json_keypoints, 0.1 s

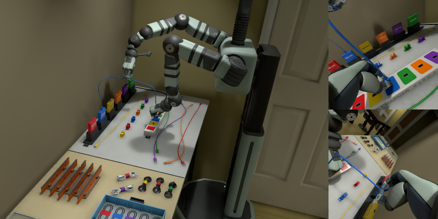R 572 36 245, -1 0 -100, 12 99 0, 0, tips 15 34 91, 16 44 91, 5 38 53, -8 36 47. L 414 40 53, 0 -39 -92, -100 6 -2, 0, tips 13 -33 104, 14 -46 105, 6 -37 55, -9 -36 48. Base. Camera 252 1654 945, 7 -88 -46, -99 -12 10
{"right": {"points": [573.2, 35.7, 365.1, 570.9, 26.1, 245.1, 573.3, 46.0, 245.1], "thumb": [14.7, 33.7, 90.7], "index": [15.9, 44.2, 91.5], "middle": [5.4, 38.1, 52.7], "ring": [-8.3, 36.0, 46.9]}, "left": {"points": [414.6, 86.9, 163.8, 404.2, 41.1, 52.9, 424.1, 39.8, 53.3], "thumb": [12.7, -32.8, 104.2], "index": [13.6, -46.3, 105.3], "middle": [5.6, -37.0, 54.6], "ring": [-8.6, -35.9, 48.2]}, "base": [0.0, 0.0, 0.000]}

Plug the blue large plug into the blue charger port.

{"right": {"points": [573.5, 35.5, 365.0, 571.1, 26.0, 245.0, 573.5, 45.8, 245.1], "thumb": [15.5, 40.1, 87.0], "index": [16.7, 38.2, 87.8], "middle": [5.4, 37.3, 53.4]}, "left": {"points": [415.4, 86.8, 159.0, 403.9, 41.2, 48.2, 423.8, 39.4, 48.6], "thumb": [15.8, -58.8, 91.2], "index": [19.0, -19.8, 90.5], "middle": [5.6, -38.0, 53.6], "ring": [-8.6, -36.0, 47.4]}, "base": [-0.1, 0.0, 0.000]}
